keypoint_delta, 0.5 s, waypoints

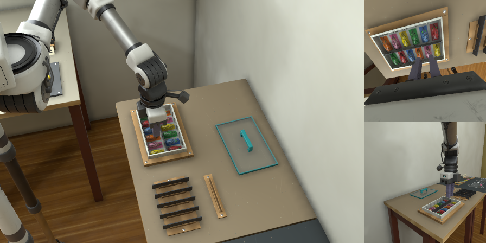R -74 998 828, 0 100 0, 26 0 -96, 20. Base. Camera 1071, 0 76 65, 100 0 0

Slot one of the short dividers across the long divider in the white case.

R552519368502500493499500504 B500500500
